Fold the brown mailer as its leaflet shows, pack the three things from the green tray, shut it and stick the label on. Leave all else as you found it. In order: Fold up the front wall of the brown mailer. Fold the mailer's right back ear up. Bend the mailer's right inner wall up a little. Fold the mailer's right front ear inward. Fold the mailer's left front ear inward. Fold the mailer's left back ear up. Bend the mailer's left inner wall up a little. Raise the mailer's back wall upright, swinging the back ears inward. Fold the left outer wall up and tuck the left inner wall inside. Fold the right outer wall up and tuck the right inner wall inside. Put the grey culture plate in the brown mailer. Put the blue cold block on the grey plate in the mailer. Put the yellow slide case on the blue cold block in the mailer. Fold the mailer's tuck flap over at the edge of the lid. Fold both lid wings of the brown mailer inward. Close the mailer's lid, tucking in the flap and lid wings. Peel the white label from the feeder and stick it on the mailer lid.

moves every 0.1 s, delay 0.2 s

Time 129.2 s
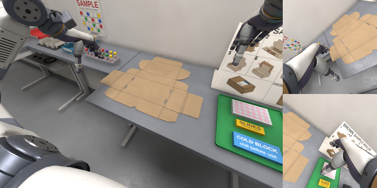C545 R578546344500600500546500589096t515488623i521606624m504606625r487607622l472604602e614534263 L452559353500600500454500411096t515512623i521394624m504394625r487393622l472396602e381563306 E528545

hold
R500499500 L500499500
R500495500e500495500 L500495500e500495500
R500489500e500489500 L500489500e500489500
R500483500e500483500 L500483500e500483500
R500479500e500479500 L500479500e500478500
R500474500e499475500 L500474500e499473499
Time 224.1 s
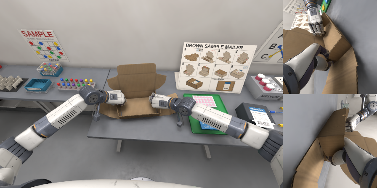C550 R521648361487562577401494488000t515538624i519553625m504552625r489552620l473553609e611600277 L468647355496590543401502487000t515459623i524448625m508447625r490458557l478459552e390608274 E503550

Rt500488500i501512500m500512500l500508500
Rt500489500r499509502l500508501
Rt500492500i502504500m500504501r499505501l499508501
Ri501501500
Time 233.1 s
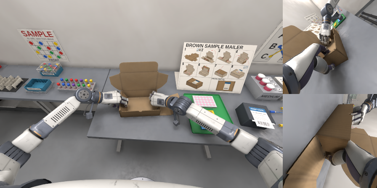C550 R523649366502561579400503500000t516542622i523554625m505554624r488553620l473552609e605609274 L471646350529593523406532489024t516469623i523431625m507431625r490459559l479460556e389609272 E503550

L498511500496500510500t500492498i499506499m499507499l500499499
L498507500495500511500t501492498i499506499m499507499r500500501
L498503500495500511500t501491498i499507499m500508498
Ri498483492m500496498 L497500500496500511500t501491497
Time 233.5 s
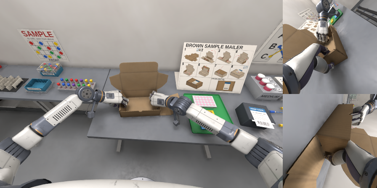C550 R523649366502561579400503500000t516542622i521555625m505553624r488553620l473552609e605609274 L471646349518596522403521488018t515466623i523433625m506432625r490459559l478460555e389607275 E503550

L497500500t501490496i499508498m500509497
Ri500482491 L496501500499500504500t501489496r499500499l500500499
Ri503480490l499500500 Lt501488496i499509498m500510497
Lt501487495i499509497
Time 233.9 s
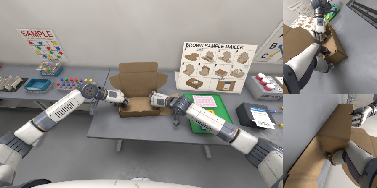C551 R523650365502561579400503500000t515542622i516554625m505554624r488553620l473552609e605609273 L471645348509598519401511488017t515465623i523433625m506433625r490459560l478459555e390605277 E503550

Ri501482491 Lt501486495i499510497r500499499l501500499
Ri499484492 Lt502485494m499510496
Lt502484494i499510497m499511496
Ri497485493m500496498 Lt502483493l500499499
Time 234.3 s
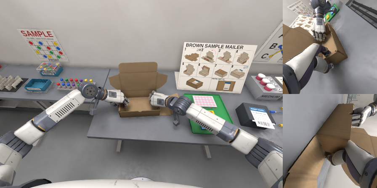C551 R523649365502561579400503500000t517542622i522554625m505554624r488553620l472552609e605609273 L471645348508598519401511488017t516465623i523434625m506434625r490458558l479459553e390605278 E503550

L497501501499500499500t502482493i499511497r500500499
L497501501500500497500t502481492i499512497m500512496
Ri499483492l501500500 L497500501500500496500t502480491i499512496r500499499l500500499
L498500501501499495500t502479491i499513496m499513495r500499499
Ri501482491 L498499501500500495500
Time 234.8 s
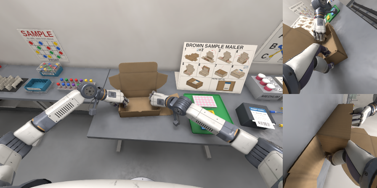C551 R523649365502561579400503500000t516542622i519554625m505554624r488553620l472552609e605609273 L471645348512597519402514488016t516465622i524434625m507433625r490458557l478459552e390606276 E503550

Ri503480491m500496498 L498499501500500495500
L499499501501500495500t502483494i498510497m500511496r500500499l500500499
L499499501501499494500t501487496i498508498m500509497
Ri500482492 L499498501501500494500t501493498i499504499m500505498
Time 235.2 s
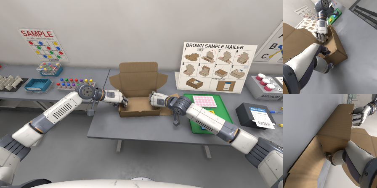C551 R523649365502561579400503500000t515542622i520554625m504554624r488553620l473552609e605609273 L471645348518596520403521488016t515465622i524434625m506434625r490457557l478459552e389606274 E503550

L500499502500500494500t500499500i501500500m499500500r500500501l500500501
L500499502500500494500t500501500i501498500m499498500r500500501
L501499501501500494500t500502500i501497500m500497500
L501503500501500495500t500500499i500499500m500499499
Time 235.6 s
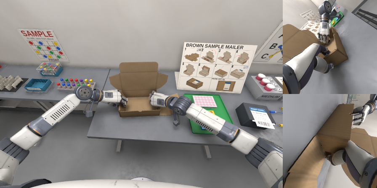C551 R523649365502561579400503500000t516542622i521554625m504554624r488553620l473552609e605609273 L471644349526594520405529488020t515467623i524433625m506432625r490457557l478459552e389607272 E503550

L501510501t500500499i500499500m500500499
L500514501500500498500t500498499i499501500
L500516500t500497499
L500515500499500501500t501498500i499503499m501502499r500503509l501502507
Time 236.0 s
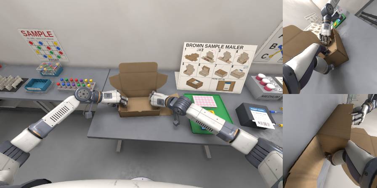C550 R523649365502561579400503500000t516542622i521554625m504554624r488553620l473552609e605609273 L471646349531592522407534489025t515470623i524430625m506430625r490457557l477459552e390609271 E503550

L500515500498500505500t501491498i499507498m500506498r500503506l501502505
L500515500497500507500t502481495i499512497m500511497r500501504l501501502
L500516500496500509500t503475490i498514496m500513495r500499499l501499498
L501513499495501509500t503477491m500512496r500499498
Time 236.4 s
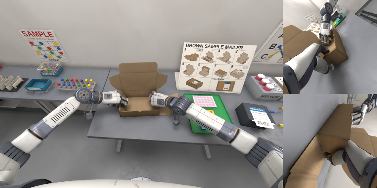C550 R523650366502561579400503500000t516542622i521554625m504554624r488553620l473552609e605609274 L471646350528593524406531489019t515467622i524433624m506432624r490459560l478461557e390609272 E503550

L500509499495501511500t503476491i498514497m499513496r500499498l501499498e500493513
L500505499495501511500m499512496l500499498e500491514
L499501499496500512500t503477490i499513496
L499500499497500509500t503476490i499513496r499499499l500500498
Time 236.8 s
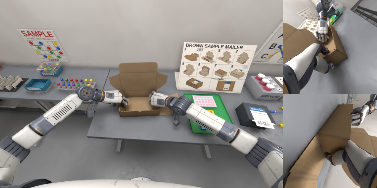C550 R523649365502561579400503500000t516542622i521554625m504554624r488553620l473552609e605609274 L471646349516596521403519488017t515466623i523434625m506433624r490457557l479459554e389606275 E503550

L498501499498500506500
L498501500m500510497l500499498
Rt503519492i499483492m500497499r500498499
hold
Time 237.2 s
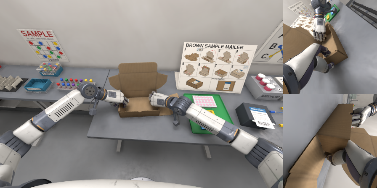C551 R523649365502561579400503500000t516542622i521554625m504554624r488553620l473552609e605609273 L471645348509598519401511488016t515465623i523435625m506434623r490457556l478459552e389604278 E503550

hold
Ri498484492
hold
Rt502520491i497486493 L498501501500500499500
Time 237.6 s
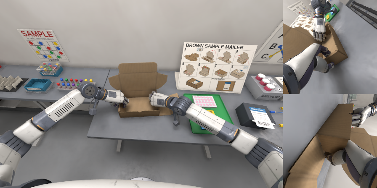C551 R523649365502561579400503500000t516541623i523554625m504554624r488553620l473552609e605609273 L471645348509598519401511488016t516465623i523435625m506434624r490457556l478458551e389604278 E503550

L498501501500500497500
L498500501500499496500
Ri499484492 L499500501500499496500
L499500501501500495500t502478490
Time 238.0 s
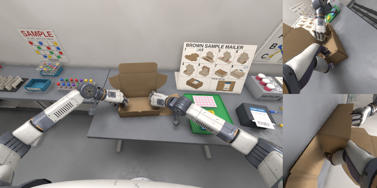C551 R523650365502561579400503500000t516542622i520554625m504554624r488553620l473552609e605609273 L471645348513597519402515488016t516465623i524435625m506434624r490457556l478458551e389605277 E503550

L499499501501500495500t502479491i498511497m500509497
Ri494488495 L500499501501500495500t501485494i499508498m500507498
L500499501500500495500t500489496i499506498m500505498
L500499501500500494500t500495498i500503499m500502499
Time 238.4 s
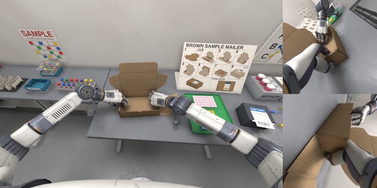C551 R523649365502560580400503500000t518540623i526553624m504553624r488552620l473552609e605609273 L471645349519596520403522488016t516465623i523434625m507434624r490457556l478458551e388606274 E503550

Rt502521491i497482492m500496498l500499499 L500499501500500494500t501500500i500499500m499500500
Ri498480491m500495498 L501500501501500494500t500502500i500497500m500498500
L501500501501500495500t501500500i500499500m500499500
Ri495485493 L501504501501500496500t500501500i500498500m500498500
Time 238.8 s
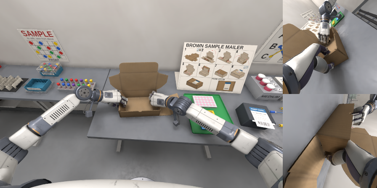C551 R523649365502561579400503500000t517541623i525553625m504553624r488552620l473552609e605609273 L471644349527594521405529488021t516468623i524432625m506432625r490457556l478458551e388607272 E503550

L501511501500500497500t500499500
L501515501t500498499m500500499
Rt502522490i496483492l501500500 L500515501t500501500i500499500m500499500r500502505l501502504
L500515500499500502500t500495499i500502500m500502500r501503510l501503508
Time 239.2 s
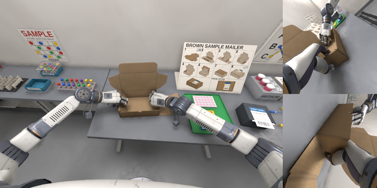C550 R523649365502561579400503500000t516541623i523553625m504553624r488553620l473552609e605609274 L471646349531592522407534489027t515471624i524430625m506429625r489456556l478458551e389609271 E503550

L500515500498500505500t501489498i499506499m500506499r501503507l501502505
Rt501524489i493487494m500497499 L500515501496500508500t502479494i499512498m499511497r500501503l501500501
L500516501495501509500t503473489i498515496m499514495r499499500l501499498
L501512501495501510500r499499499l501499498
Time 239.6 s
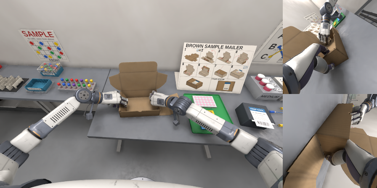C550 R523649366502560580400503500000t517539624i527551624m504552624r488552620l474552609e605609274 L471646350527593524405531488020t515467623i523433625m506432625r490459559l479460557e389608272 E503550

Ri495485493l499500500 L501508500495501510500t503474489i498513496m500513495r500499499l500499498
L501504500495500511500r500499499l500500498
Ri496483492m501497498 L500500500496500511500l500500498
L499499500497500509500m499511497r500499499l500499498
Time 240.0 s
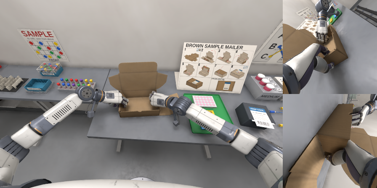C550 R523649365502561579400503500000t515541623i521553625m503553625r488552620l473552609e605609273 L471646349516596521403519488017t515466623i523434625m506433623r490458557l478459554e389606275 E503550

Rt504523490m501496498l501499500
hold
hold
L498501500504499496500
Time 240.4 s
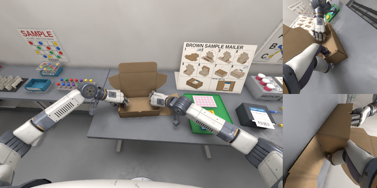C551 R523649365502561580400502500000t517540623i525552625m504553624r488552620l473552609e605609273 L471645348509598519401512488016t515465623i523434624m506434624r490457556l478458552e389605278 E503550

L498502500509498491500
L498502499511497488500
L498502499512496488500
L499502499512496487500m500512495l500500499
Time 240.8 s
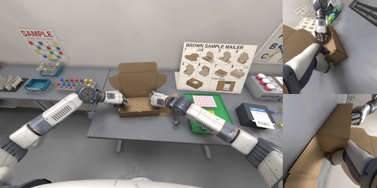C550 R523649365502560580400502500000t517540623i525552625m504553624r488552620l473552609e605609273 L471645348518594528403523488016t515465623i523434625m506433625r490457556l478458552e387606272 E503550

Rt502525488i494483491 L500502499511497488500
L501501500507498492500
hold
Lt505477490m499514494
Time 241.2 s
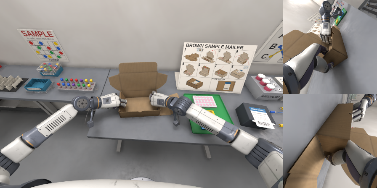C550 R523649365502561579400503500000t515540623i523552625m504553624r488552620l473552609e605609273 L470646348530586541408538488015t514464622i523434625m507432625r490457556l478458551e385608263 E503550

Rt505524489
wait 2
L502499502498501500500
L503498502497502500500
L503497502496502500500
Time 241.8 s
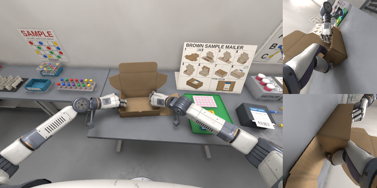C551 R523650365502561579400503500000t515541623i522553625m504553624r488552620l473552609e605609273 L470646348530586542408538488015t514464622i523434625m506433625r490457556l478458551e385608263 E503550

L504498502495502500500t505479491i499511497m499513494
L504497502494502500500t505482493i499510497m499512495
L504498502494502500500t504487495i499507498m499508496
L504497502495502501500t501495498i500502499m500503499
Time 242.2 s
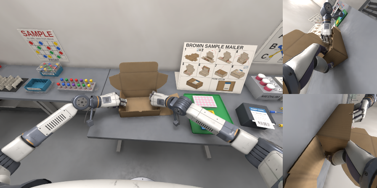C551 R523650365502561579400503500000t515541623i522553625m504553624r488552620l473551609e605609273 L471645348530588536408537488016t514464623i523434625m506433625r490457556l478458551e386608266 E503550

L504497502495502501500t499500500i500499500m500499500
L504497502495502501500t500501500i500496500m501496501
L504498502494502500500i500497500m500497500
L503498503495502501500t500499499i500497500m500497500
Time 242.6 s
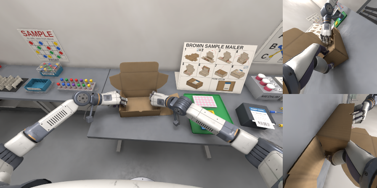C551 R523650365502561579400503500000t515541623i522553625m504553624r488552620l473551609e605609273 L472644348530591529407534488020t514468623i523434625m506432625r490457556l478458551e387607269 E503550

L503498502495501501500t500503499i500496500m500496500r500501502l500500501
L502499502497501501500t500505499i500495500m500495500r500503503l500500503
Lt501501500i500498500m500499500r500503510l501503508
L500501501499500501500t501493499i500503500m500504499r500501508
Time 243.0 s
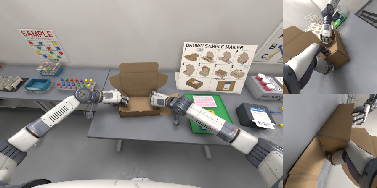C551 R523650365502561579400503500000t515541623i522553625m504553624r488552620l473551609e605609273 L473643349529593522406533487032t514475624i523427625m506427625r490458557l477458552e388607272 E503550

L499502500499500502500t502482497i500509499m500510498r500500504l501501503
L499503500499500503500t503473492i499514497m500514496r500499498l501499498
L499502501500500504500t504470489i499515496m499514495
L500501501500500504500t503474490i499511497m499511496r500500497l501499498
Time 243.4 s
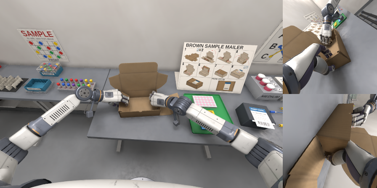C551 R523650365502561579400503500000t515541623i522553625m504553624r488552620l473551609e605609273 L472643349528594521406531487026t515471623i523430625m506430624r490460564l478461558e388606273 E503550

L501501501500500503500t502478492i499509498m499510497r500500497l500499498
L501501501499500503500i499510498m500511497l500500498
Rt506524489i498481491 L500501501499500504500t502477491r500500497l500500498
L499500501499500504500t502476490i499511497m500513496r500499497l500499498
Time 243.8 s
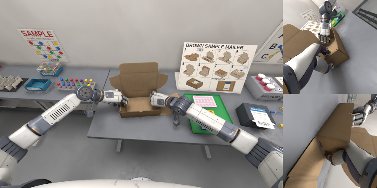C551 R523650365502561579400503500000t515541623i522553625m504553624r488552620l473551609e605609273 L472644348523595521404526487015t515465622i523435624m506435624r490459561l479459555e388605274 E503550

L499501501500500504500
Lt502475490i498513497m499513495l500499498
Lr499499498
hold
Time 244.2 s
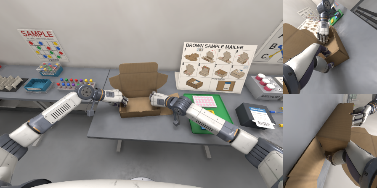C551 R523650365502561579400503500000t515541623i520553625m504553624r488552620l473551609e605609273 L471644348518596520403521487014t516464623i523436624m507435624r490459558l478458553e388605275 E503550

hold
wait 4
L501502501499500501500t501476489i499512496r500499500
Lt500477490i499511496m500512496
L502501501499499501500t500480492i499509497m500509497l500500499
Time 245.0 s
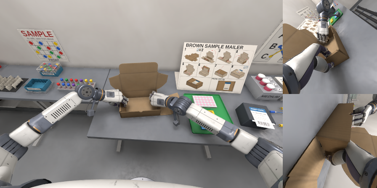C551 R523650365502561579400503500000t515541623i520553625m504553624r488552620l473551609e605609274 L471644348518596520403521488014t515464623i523436625m506435624r490458556l478458551e388604275 E503550

R499503501498500500500 L502501501500499501500t499485494i500506498m500506498
R499502501495500500500 L503501501t499490497i500504499m500504499
R499501502493500500500 L503501501500500501500t500496499i500501500m500501500l500500501
R499500502492500500500 L503501501t500501500i500498500m500499500
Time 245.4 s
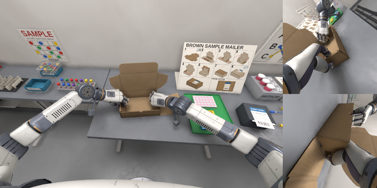C551 R523650365502563578400503500000t515541623i520553625m504553624r488552620l473551609e605608275 L472643348517596520403520487014t515465624i523437624m506436624r490457556l478458551e388604276 E503550

L503501500499500501500t500502499i500496500m500496500
L504501500500500501500t500499499i500499500m500499500
L503501500500500501500t500500499i500498500m500498500
L503501500500500501500t501500500i500498500m500498500
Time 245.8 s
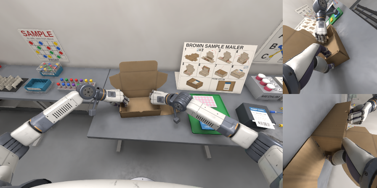C551 R523649365502568573400503500000t515541623i520553625m504553624r488552620l473551609e605606277 L472643348516597520403519486021t515470624i523434624m507433624r490457556l478458551e389605276 E503550

Li499497500m500497500
Rt507524489r500500501 L500502501t501499500i500498500m500499500r500503510l501503508
L499502501500500499500t501494499i500502500m500503500r500503509l501503507
Lt502486497i500507499m499507499r500501505l501501504
